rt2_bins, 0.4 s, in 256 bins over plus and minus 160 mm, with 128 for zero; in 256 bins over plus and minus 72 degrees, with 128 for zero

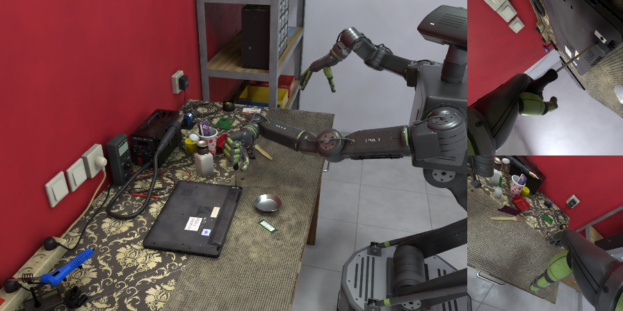R 439 -226 219, 0 0 -100, 100 0 0, 96, tips 15 -12 123, 21 106 124, 4 106 125, -13 107 122, -28 104 102. L 604 289 160, -52 85 -6, -86 -52 3, 0, tips 34 -44 120, 20 -42 65, 6 -40 65, -10 -38 61, -22 -37 56. Camera 285 1382 880, 26 -82 -52, -96 -29 -2

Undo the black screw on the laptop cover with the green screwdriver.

0 128 128 128 128 128 128 0 128 128 128 128 128 128 128 128 128 128 128 128 128 128 128 128 128 134 128 128 128 255 128 128 128 129 127 126 127 127 127 127 128 126 127 128 126
